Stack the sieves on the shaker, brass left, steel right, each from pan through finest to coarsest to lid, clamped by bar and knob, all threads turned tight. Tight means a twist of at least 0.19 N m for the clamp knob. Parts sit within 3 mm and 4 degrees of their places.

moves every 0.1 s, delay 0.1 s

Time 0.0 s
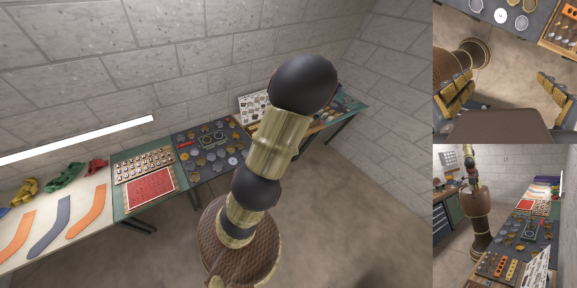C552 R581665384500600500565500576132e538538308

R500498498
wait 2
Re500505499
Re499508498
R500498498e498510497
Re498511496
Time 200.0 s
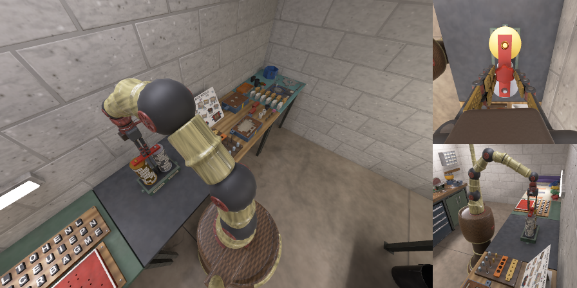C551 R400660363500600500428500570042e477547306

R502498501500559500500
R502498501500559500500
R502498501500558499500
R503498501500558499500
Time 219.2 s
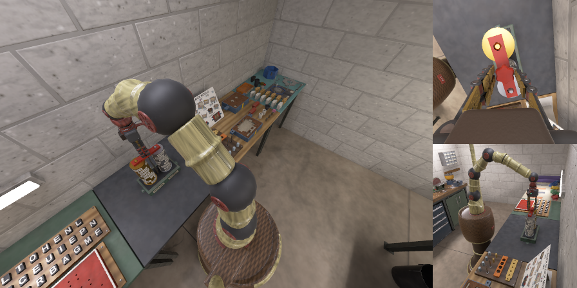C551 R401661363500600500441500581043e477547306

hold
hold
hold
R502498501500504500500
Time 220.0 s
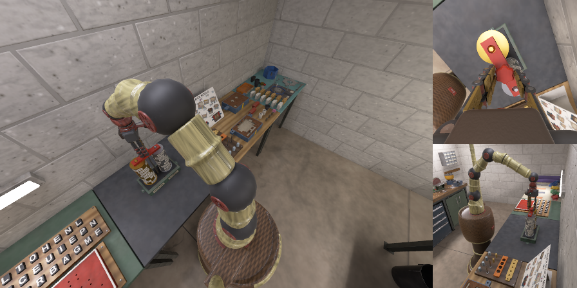C551 R401661363500600500471500596042e477547306

R502499501500556500500
R503499501500556499500
R503499501500557499500
R503499500500557500500
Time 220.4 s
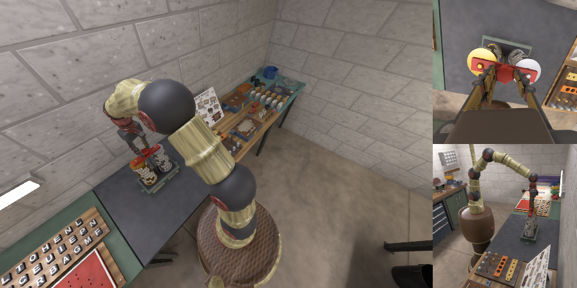C551 R401661363500600500543500590042e477547306

R503499500500556500500
R503499500500556499500
R503499500500556499500
R503499499500556499500
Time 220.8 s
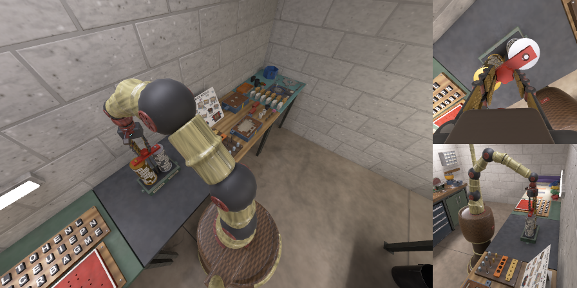C551 R401661363500600500599500517042e478547306

R503499499500556499500
R503499499500556499500
R502499499500556499500
R502499499500555499500
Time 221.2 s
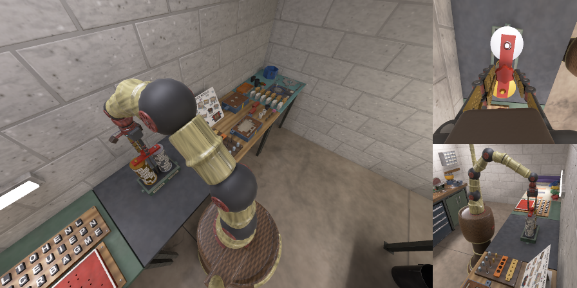C552 R401661363499600500578501438042e478547305

R502499499499545499500
R502499499499533499500
R502498499499525499500
R502498499499521500500
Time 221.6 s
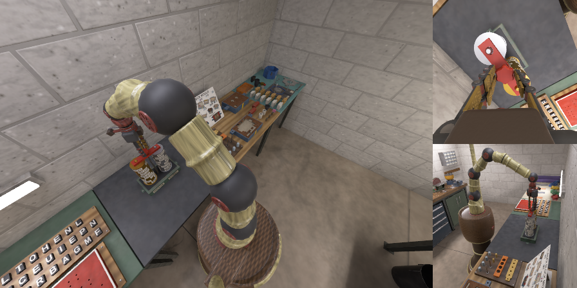C551 R401661363500600501523501403042e478547305

R502498499499518500500
R503499500499516500500
R504499499500511499500
R504499499500506499500
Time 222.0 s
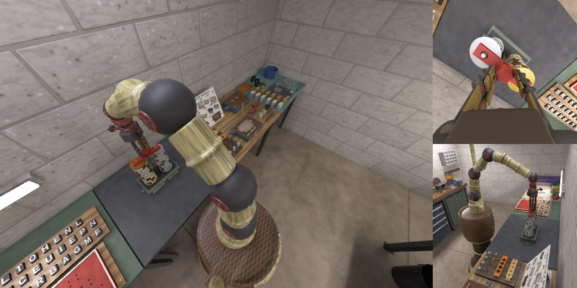C552 R401661362499600500499500400042e478547305

hold
hold
R504498499499502499522
hold
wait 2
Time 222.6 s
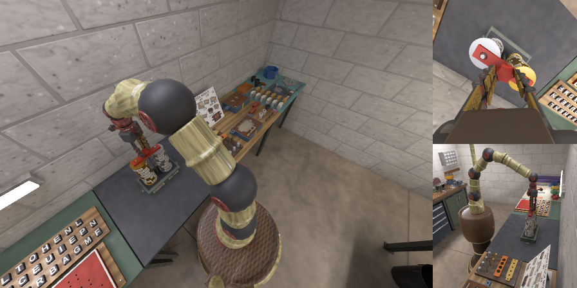C552 R401661362500600500495500400042e479547305

hold
R502498500500501500500
hold
hold
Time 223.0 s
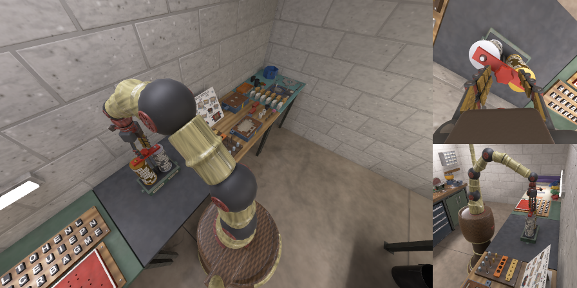C551 R401661362500600500494500400064e477547305

R501494500
R502484500
R504470500
R507459500
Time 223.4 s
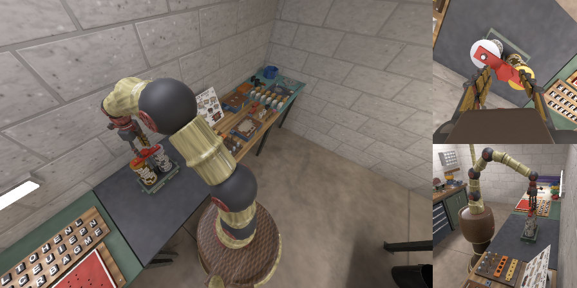C552 R401657362500600500494500400064e479546304

R518458500
R534466499
R544476499
R545483499
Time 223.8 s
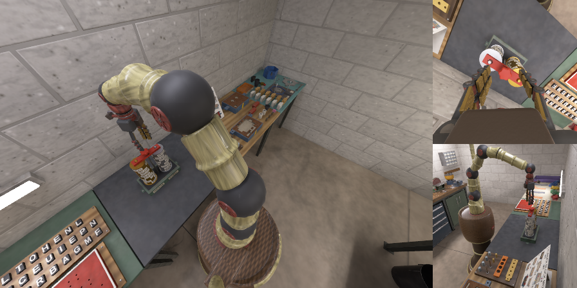C551 R411642362500600500494500400064e488540300

R540488499
R532491499
R524494500
R516495500
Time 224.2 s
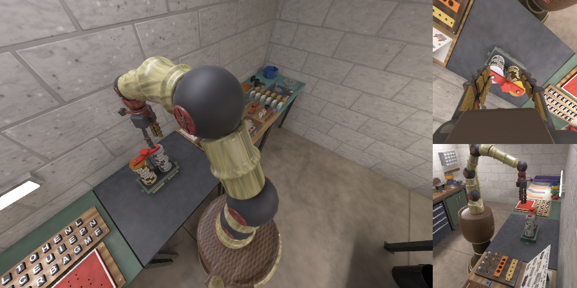C551 R426637362499600500494500400064e498536294

R510497499
R505497499
hold
hold
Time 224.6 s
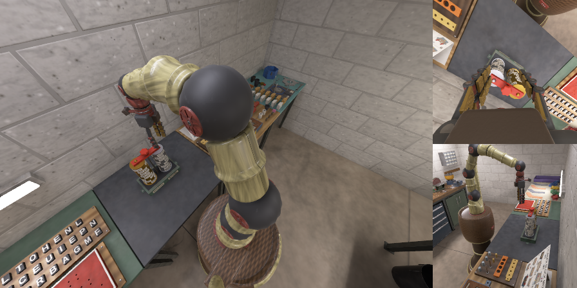C551 R429636361500600500494500400064e501535292

R501499500
hold
hold
hold
hold
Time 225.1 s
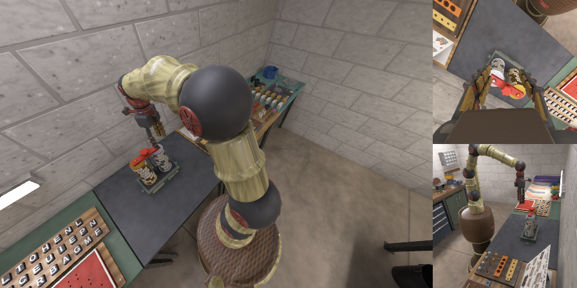C551 R429636362500600500494500400064e501535292

hold
hold
hold
hold
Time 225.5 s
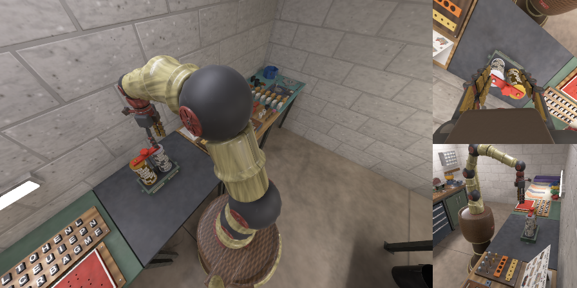C551 R429636362500600500494500400064e501535292

done
